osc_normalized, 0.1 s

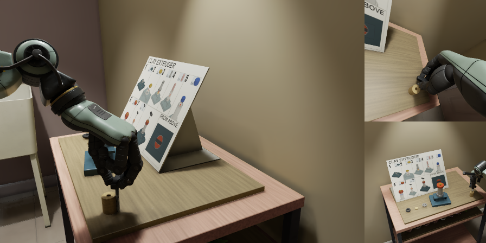R 490 145 93, 0 0 -100, 96 -27 0, 9, tips 19 41 149, 31 69 150, 9 71 150, -13 49 71. Camera 544 -419 376, 14 95 -29, 99 -15 -1

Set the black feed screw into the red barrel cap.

[0.000, 0.000, 0.037, 0.000, 0.000, 0.000, 1.00, 0.000, 0.000, 0.000, 0.000, 0.000, 0.000, 0.000, 0.000, 0.000, 0.000, 0.000, 0.000]
